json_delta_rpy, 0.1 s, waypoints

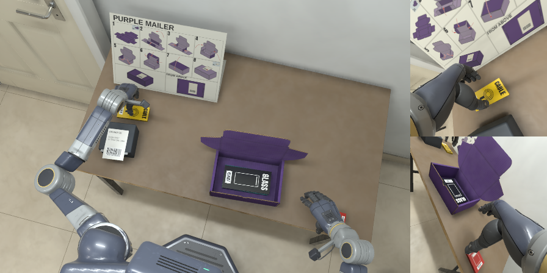R 382 -321 935, 11 9 -99, 76 63 14, 96, tips 15 -11 123, 21 102 125, 4 104 125, -13 105 122, -28 101 104. L 598 393 846, -12 -3 -99, -98 -16 12, 62, tips 15 -10 126, 21 -85 126, 4 -88 125, -12 -92 122, -28 -92 108. Base. Camera 107 -61 2279, 30 10 -95, 30 -95 -1

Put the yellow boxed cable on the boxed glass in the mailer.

{"right": {"position": {"x": -3.2, "y": -3.1, "z": 0.0}, "rotation": {"roll": 0.1, "pitch": -0.2, "yaw": -0.1}, "thumb": {"thumb_x": -1.0, "thumb_y": 0.0, "thumb_z": -0.3}, "index": {"index_x": 0.0, "index_y": 1.8, "index_z": -0.2}, "middle": {"middle_x": 0.0, "middle_y": 0.2, "middle_z": 0.0}, "ring": {"ring_x": 0.1, "ring_y": -0.9, "ring_z": -0.1}, "little": {"little_x": -0.2, "little_y": 1.7, "little_z": -0.5}}, "left": {"position": {"x": -3.2, "y": -3.1, "z": 2.0}, "rotation": {"roll": 0.4, "pitch": -1.9, "yaw": -0.1}, "grip": 0.78, "thumb": {"thumb_x": 0.0, "thumb_y": 8.6, "thumb_z": -1.3}, "index": {"index_x": 0.0, "index_y": -7.2, "index_z": -0.3}, "middle": {"middle_x": 0.0, "middle_y": -3.3, "middle_z": 0.1}, "ring": {"ring_x": 0.0, "ring_y": -1.3, "ring_z": 0.0}, "little": {"little_x": -0.3, "little_y": -2.2, "little_z": -1.2}}, "base": {"forward": -0.2, "left": -0.2, "turn_left": 0.0}}
